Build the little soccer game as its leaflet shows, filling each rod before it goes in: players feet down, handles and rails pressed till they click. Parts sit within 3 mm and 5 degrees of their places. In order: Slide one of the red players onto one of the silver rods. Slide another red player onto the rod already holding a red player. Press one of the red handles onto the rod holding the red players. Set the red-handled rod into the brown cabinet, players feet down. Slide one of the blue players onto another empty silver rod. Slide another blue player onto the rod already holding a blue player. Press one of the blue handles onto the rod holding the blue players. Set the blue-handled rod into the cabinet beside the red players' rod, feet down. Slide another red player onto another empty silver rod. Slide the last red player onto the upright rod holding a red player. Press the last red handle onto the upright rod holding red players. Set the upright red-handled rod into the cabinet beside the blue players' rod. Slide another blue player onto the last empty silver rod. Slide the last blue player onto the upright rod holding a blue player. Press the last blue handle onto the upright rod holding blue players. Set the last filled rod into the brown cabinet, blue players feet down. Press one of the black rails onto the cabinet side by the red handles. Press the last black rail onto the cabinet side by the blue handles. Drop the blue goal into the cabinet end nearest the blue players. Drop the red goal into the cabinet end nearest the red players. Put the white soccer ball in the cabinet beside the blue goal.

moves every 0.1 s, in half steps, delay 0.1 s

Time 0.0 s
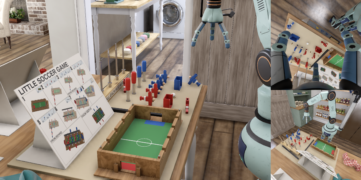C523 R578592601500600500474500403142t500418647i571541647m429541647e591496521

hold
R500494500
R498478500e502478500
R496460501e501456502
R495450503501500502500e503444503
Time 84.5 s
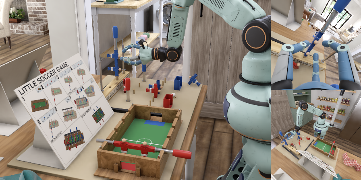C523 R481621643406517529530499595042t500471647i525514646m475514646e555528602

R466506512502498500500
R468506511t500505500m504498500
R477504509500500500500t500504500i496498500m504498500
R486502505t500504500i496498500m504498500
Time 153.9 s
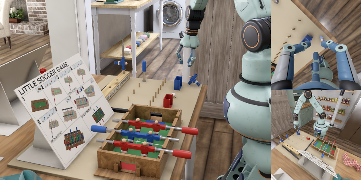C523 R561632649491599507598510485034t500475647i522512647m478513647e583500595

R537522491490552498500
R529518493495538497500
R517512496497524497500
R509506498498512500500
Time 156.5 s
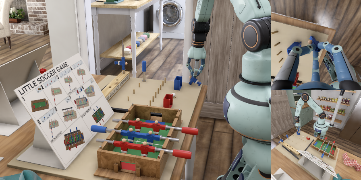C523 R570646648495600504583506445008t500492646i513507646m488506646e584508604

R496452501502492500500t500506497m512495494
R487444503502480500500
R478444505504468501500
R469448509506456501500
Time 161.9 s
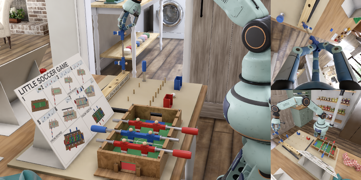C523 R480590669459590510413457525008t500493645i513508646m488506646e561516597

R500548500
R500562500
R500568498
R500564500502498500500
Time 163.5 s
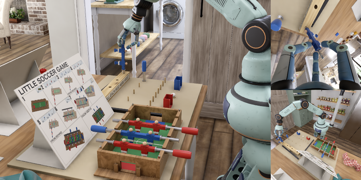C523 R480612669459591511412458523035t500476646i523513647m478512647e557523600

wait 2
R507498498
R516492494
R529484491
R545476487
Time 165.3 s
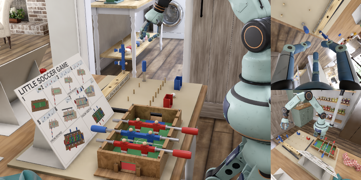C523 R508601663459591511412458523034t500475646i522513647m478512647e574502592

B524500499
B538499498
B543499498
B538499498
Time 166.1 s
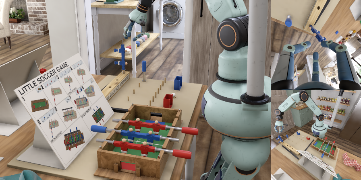C523 R489601669460591511412458524034t500475646i522513647m478512647e554502598

hold
hold
hold
hold
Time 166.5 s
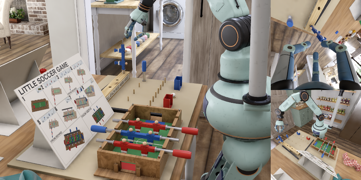C523 R489601669460591511412458524034t500475646i522513647m478512647e555502597

R509510498500500498500t500495500i503502499m497502499
R516522496499502496500t500494500i505503499m495503499
R531542493498502493500i504503500
R546560491496502491500m497502500
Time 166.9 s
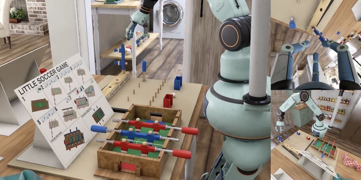C523 R492604669461592511412460525042t500471647i525514646m475514646e555502598

R556574490497504487500
R558578490497504487500i501500500
R550578490495502486500
R539574491497500489500
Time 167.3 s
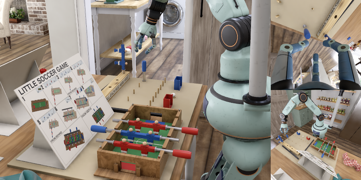C523 R504620666470595509409468528045t500469646i527515647m473515646e555505601

R526556496498500491500
R515536498
R506516500
R502504499500500498500
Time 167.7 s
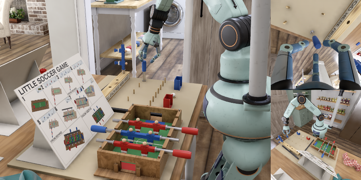C523 R509631666475596507408473528046t500469646i527515647m473515646e554509606

hold
hold
R498508500
R496518501
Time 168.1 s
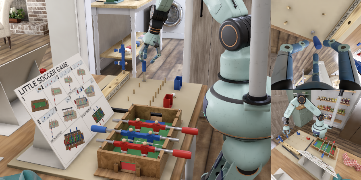C523 R509631666475597508408474528046t500469646i527515647m473515646e553510606

R491530502
R489538503500500502500t500505500i496498500m504498500
R489542503
R489536501t500505500i496498500
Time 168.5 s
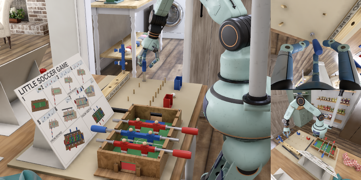C523 R507638666475597507408474528042t500472647i525515647m475515646e551514608

R492528500t500505500i496498500m504498500
R496516501500500500500t500505500i496498500m504498500
R500508502t500505500i496497500
Rt500505500i496497500m504498500
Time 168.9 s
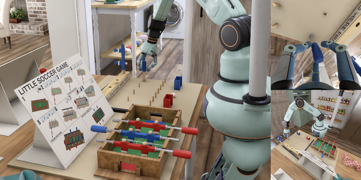C523 R506644666475597507408474528030t500479646i520512647m480512646e549518611

R500500500t500505500i496497500m504498500
Rt500505500i495498500m504498500
Rt500505500i495498500m504498500
Rt500499500i495498500m504498500
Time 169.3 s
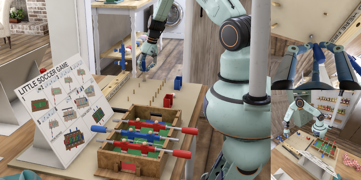C523 R506644666475596507408474528021t500483647i517510647m483510646e549518611

Rt500504498i495496497m505497498
Rt500512494i485491491m514491492
R500498500t500520489i477487484m523487485
R500490500t500521488i475486483m525486483
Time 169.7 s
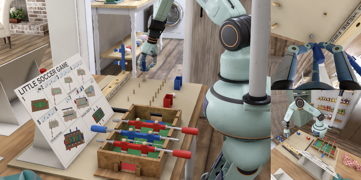C523 R506644666475597507408474528017t500484646i515508646m484509646e549518611

R500480500
R498464500
R496448501
R492436500498498501500
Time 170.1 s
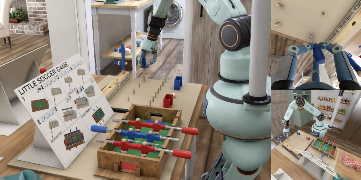C523 R505638666475597507408474528016t500486646i514508646m485509646e550516609

R488434497496496501500
R484434496494496499500
R480432497496496499500
R478432498496494499500
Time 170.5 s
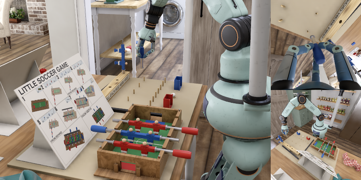C523 R503623665475597504407475527016t500486646i514508646m485509646e552509604

R478432498496494499500
R476434498496494499500
R472432497498494500500
R470436497499494498500
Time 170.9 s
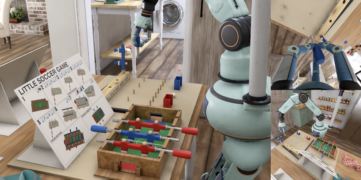C523 R497607665475597501406476523016t500486646i514508646m485509646e553504599

R468436498499494498500
R467438502501494496500
R464440503501494496500
R460440504503492497500
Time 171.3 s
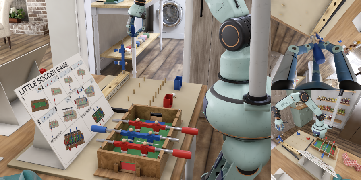C523 R490593665478598500404479518016t500486646i514508646m485509646e551504597

R457446508i475487483m523485483
R455456513502496499500
R457466522505496497500
R467480523
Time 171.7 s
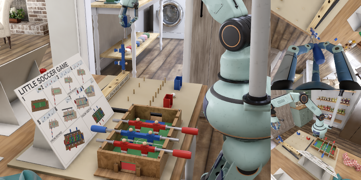C523 R482583667480598501403480515016t500485646i514508646m485509645e548506598

R480492515
R492498508502500500500
hold
hold
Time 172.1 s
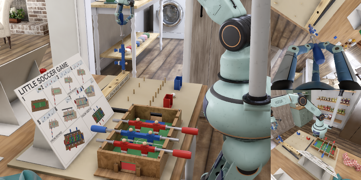C523 R478582670481598503403480514016t500485646i514508646m485509645e545511601

R502506499500500506500
R505512495499500510500
R505510495500500508500
R502508499
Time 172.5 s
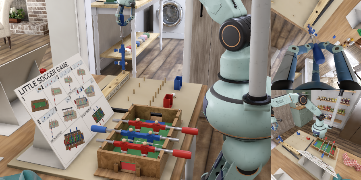C523 R478583669476597502404476514016t500485646i514508646m485509645e546509600

R500508500
R500512500
R500512500
R500512500
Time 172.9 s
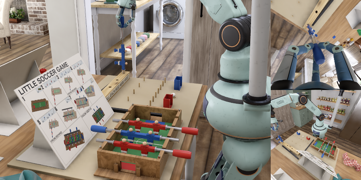C523 R478586669475597503404475514016t500485646i514508646m485509645e547509600

R500508500
hold
hold
hold
R500510498t500525484i468483475m530481476
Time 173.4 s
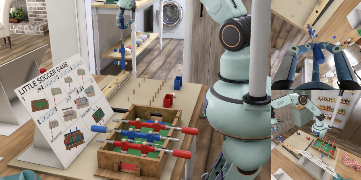C523 R478587669475597503404475514016t500485646i514508646m485509645e546509600

R499520498502500500500t500527483i467482473m532480474
R499526498m532480473
R500528500i467482473
R500526500
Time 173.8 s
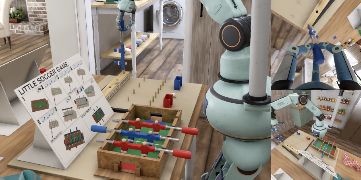C523 R478591669475597504404475513015t500486645i514507645m485508645e546510600

R500522500
R500524498
R500528500
R500528500t500526483i467481473m533481474
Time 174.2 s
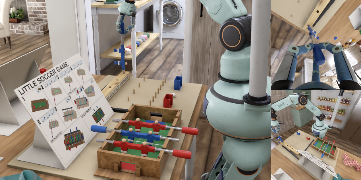C523 R478593669474597504404474513015t500487645i514508645m485509645e546510600

R500526500
R498514500
R498502501
R498488501
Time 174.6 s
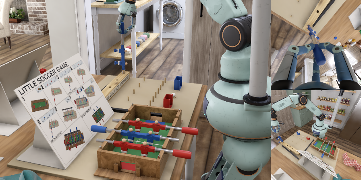C523 R478593668475597504404474513015t500487644i514509645m485510645e546510600

R498476501
R500478500
hold
R500498500
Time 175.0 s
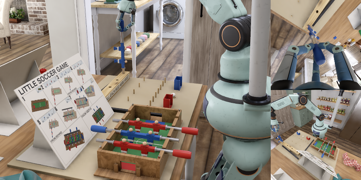C523 R478590669475597504404475513015t500487645i514508645m485509645e546509600

hold
hold
R500502500
R500506500
R500510500
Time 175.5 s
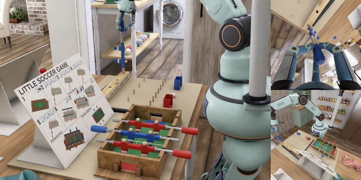C523 R478590669475597504404475513015t500487645i514508645m485509645e546509600

R500514500t500521488i474485481m526485482
Rt500507496i490494495m510494495
R500504498t500499500i501500500m499500500
Rt500497500i502502500m498501500
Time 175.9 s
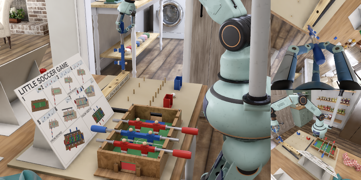C523 R478593669475597504404475513017t500485645i515508646m485509646e546510600

R500500500t500496500i503503500m496502500
Rt500487500i510507500m489506500
Rt500487500i510506500m489506500
Rt500491501m494503501
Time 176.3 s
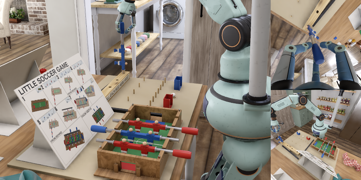C523 R478593669475597504404475513033t500476646i521513646m478513646e546510600

Ri503501501
Rt500499501
R502500500
R506494500
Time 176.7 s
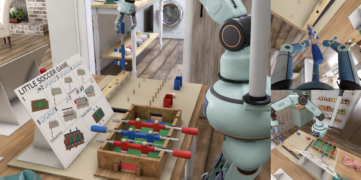C523 R478593669475597504404475513044t500470646i526515647m474515647e546510600

R513484497
R524472496500500502500
R532464496495502503500t500501499i498499499m502499499
R538472495487508509500t500501500i499500500m501500500
